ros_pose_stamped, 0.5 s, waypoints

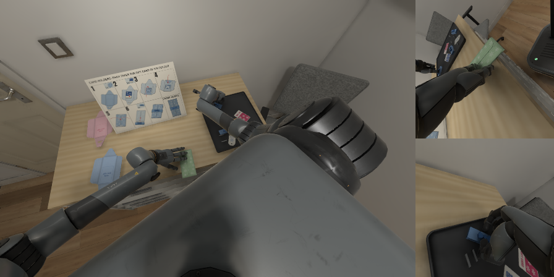R 561 -456 879, 0 -1 -100, 30 -95 1, 9, tips 18 29 108, 26 64 109, 6 44 75, -13 40 67. L 428 -13 875, 35 13 -93, 27 93 23, 48, tips 71 -87 87, 34 -146 92, 6 -156 97, -22 -148 92. Base. Camera 100 -39 1616, 36 -27 -89, -61 -79 0
right_pose: {position: {x: 0.5607, y: -0.4556, z: 0.8790}, orientation: {x: 0.988, y: 0.154, z: -0.002, w: 0.003}}
right_gripper: {position: 0.0088}
right_thumb: {thumb_x: 0.0175, thumb_y: 0.0287, thumb_z: 0.1077}
right_index: {index_x: 0.0255, index_y: 0.0642, index_z: 0.1088}
right_middle: {middle_x: 0.0056, middle_y: 0.0438, middle_z: 0.0752}
right_ring: {ring_x: -0.0131, ring_y: 0.0403, ring_z: 0.0668}
left_pose: {position: {x: 0.4285, y: -0.0130, z: 0.8748}, orientation: {x: 0.155, y: 0.969, z: 0.094, w: 0.167}}
left_gripper: {position: 0.0476}
left_thumb: {thumb_x: 0.0709, thumb_y: -0.0872, thumb_z: 0.0866}
left_index: {index_x: 0.0338, index_y: -0.1461, index_z: 0.0924}
left_middle: {middle_x: 0.0056, middle_y: -0.1564, middle_z: 0.0970}
left_ring: {ring_x: -0.0223, ring_y: -0.1481, ring_z: 0.0924}
base: {forward: 0.0000, left: 0.0000, turn_left: 0.000}

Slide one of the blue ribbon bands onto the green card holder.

right_pose: {position: {x: 0.5609, y: -0.4557, z: 0.8728}, orientation: {x: 0.988, y: 0.154, z: -0.001, w: 0.003}}
right_gripper: {position: 0.0044}
right_thumb: {thumb_x: 0.0175, thumb_y: 0.0327, thumb_z: 0.1077}
right_index: {index_x: 0.0255, index_y: 0.0602, index_z: 0.1088}
right_middle: {middle_x: 0.0056, middle_y: 0.0432, middle_z: 0.0748}
right_ring: {ring_x: -0.0131, ring_y: 0.0402, ring_z: 0.0675}
left_pose: {position: {x: 0.4286, y: -0.0107, z: 0.8715}, orientation: {x: 0.158, y: 0.967, z: 0.106, w: 0.169}}
left_gripper: {position: 0.0459}
left_index: {index_x: 0.0328, index_y: -0.1422, index_z: 0.0976}
left_middle: {middle_x: 0.0056, middle_y: -0.1566, middle_z: 0.0971}
left_ring: {ring_x: -0.0227, ring_y: -0.1480, ring_z: 0.0933}
